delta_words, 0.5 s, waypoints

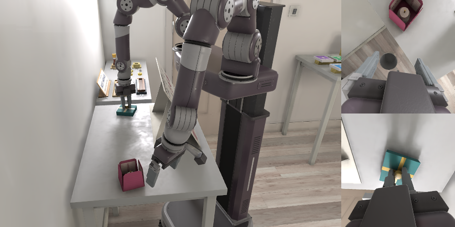R -222 626 1250, 0 100 0, -93 0 -37, 21. L -21 545 640, -24 95 18, 62 0 78, 94. Base. Camera 663, 0 47 88, 100 -1 0

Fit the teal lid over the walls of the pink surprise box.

R right 0 tipaway 0 close 5 L right 0 B500500500
